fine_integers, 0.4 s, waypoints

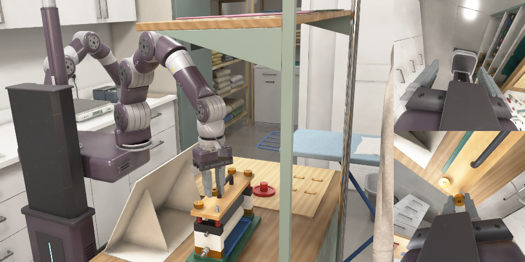R -112 -570 237, 1 -1 -100, 79 -61 1, 26. L 443 134 178, 0 0 -100, 0 -100 0, 94. Base. Camera -985 -994 693, 85 45 -28, 46 -89 -5
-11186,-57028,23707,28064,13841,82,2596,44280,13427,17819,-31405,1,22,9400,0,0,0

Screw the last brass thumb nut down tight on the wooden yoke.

-11450,-57758,21576,28148,13881,32,50,44261,13406,17831,-31410,2,25,9400,14,-3,0
